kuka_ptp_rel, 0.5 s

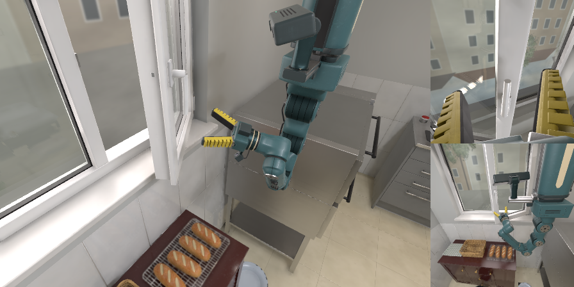R joints -4 2 13 128 -81 -68 19, 328 -200 1609, 40 -89 22, 90 33 -30, 92. Torso joints 650. Base. Camera 818 145 1972, -68 -44 -58, -56 83 4

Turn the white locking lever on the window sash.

PTP_REL {A1 5.68, A2 7.12, A3 -0.02, A4 -3.81, A5 -4.56, A6 7.19, A7 13.58}
